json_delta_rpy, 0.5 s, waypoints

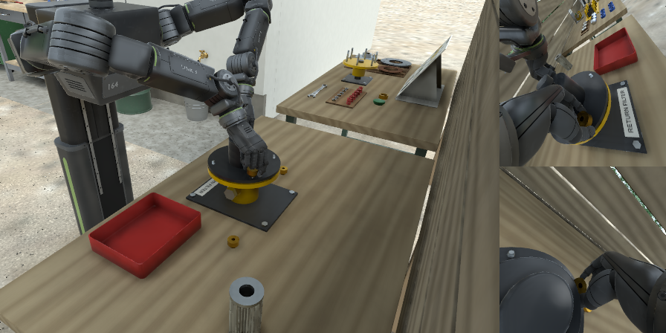R 565 -53 140, 0 1 -100, 99 -16 0, 15, tips 12 21 105, 13 62 105, 5 36 62, -8 34 55, -18 33 49. L 446 62 137, -2 2 -100, -53 85 3, 14, tips 13 -22 104, 13 -60 106, 5 -37 62, -8 -33 55, -18 -32 49. Base. Camera 906 -681 572, -42 75 -51, 86 51 4

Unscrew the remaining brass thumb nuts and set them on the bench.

{"right": {"position": {"x": -0.2, "y": -0.1, "z": 0.1}, "rotation": {"roll": -0.3, "pitch": -0.2, "yaw": 3.6}, "grip": 0.00, "thumb": {"thumb_x": 1.3, "thumb_y": 16.6, "thumb_z": -5.1}, "index": {"index_x": 2.3, "index_y": -17.9, "index_z": -4.1}, "middle": {"middle_x": 0.0, "middle_y": 0.5, "middle_z": -3.3}, "ring": {"ring_x": 0.0, "ring_y": 0.2, "ring_z": -2.7}, "little": {"little_x": 0.5, "little_y": 0.0, "little_z": -2.1}}, "left": {"position": {"x": 2.5, "y": -0.7, "z": 1.9}, "rotation": {"roll": -0.8, "pitch": -0.5, "yaw": 4.1}, "grip": 0.00, "thumb": {"thumb_x": 1.3, "thumb_y": -13.1, "thumb_z": -3.7}, "index": {"index_x": 1.8, "index_y": 15.9, "index_z": -4.2}, "middle": {"middle_x": 0.0, "middle_y": 0.0, "middle_z": -2.8}, "ring": {"ring_x": 0.0, "ring_y": -0.1, "ring_z": -2.9}, "little": {"little_x": 0.2, "little_y": -0.7, "little_z": -1.8}}, "base": {"forward": 0.1, "left": 0.0, "turn_left": 0.0}}
